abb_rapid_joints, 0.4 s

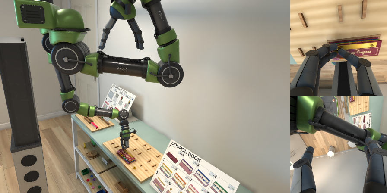R joints 29 78 129 20 115 -14, 233 -344 1628, 0 0 -100, 100 0 0, 126, tips 0 -75 146, 12 74 147, -12 74 147. L joints -17 3 76 37 -74 93, 452 52 869, 1 6 -100, -7 -100 -6, 1, tips 0 7 142, 12 -11 146, -12 -11 146. Torso joints 828. Base. Camera -65 -999 1707, 50 79 -35, 86 -51 6
T_ROB_R: MoveAbsJ [28.7,78.0,129.2,20.0,115.0,-13.9], vmax, fine, tool0;
T_ROB_R: g_MoveTo 126.1;
T_ROB_R: Set_thumb [0.0,-74.8,145.6];
T_ROB_R: Set_index [11.5,73.6,146.7];
T_ROB_R: Set_middle [-11.5,73.6,146.7];
T_ROB_L: MoveAbsJ [-16.6,3.4,75.6,37.2,-73.5,93.0], vmax, fine, tool0;
T_ROB_L: g_MoveTo 1.3;
T_ROB_L: Set_thumb [0.0,7.4,142.3];
T_ROB_L: Set_index [11.5,-11.2,145.8];
T_ROB_L: Set_middle [-11.5,-10.9,146.1];
Set_torso [828.3];
Set_base [0.0,0.0,0.0];

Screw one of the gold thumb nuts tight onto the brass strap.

T_ROB_R: MoveAbsJ [28.6,78.0,129.0,19.9,115.0,-13.9], vmax, fine, tool0;
T_ROB_L: MoveAbsJ [-18.5,12.8,63.0,25.5,-103.0,43.6], vmax, fine, tool0;
T_ROB_L: g_MoveTo 0.0;
T_ROB_L: Set_thumb [0.0,-4.1,136.6];
T_ROB_L: Set_index [11.5,0.5,140.7];
T_ROB_L: Set_middle [-11.5,3.2,140.0];
Set_base [-0.1,-0.1,0.0];
